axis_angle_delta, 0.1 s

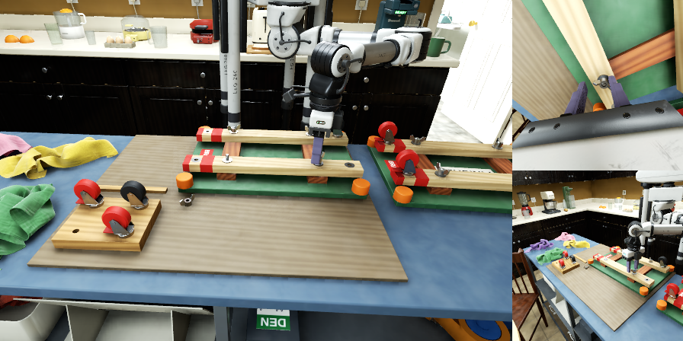R 638 -34 899, 0 -1 -100, -89 46 -1, 40. Base. Camera 1241 -328 1263, -82 19 -54, 22 98 2

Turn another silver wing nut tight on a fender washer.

position: 1.5 1.9 -0.1; rotation: 0.10 0.00 1.00 5.0
base: 0.0 0.0 0.0
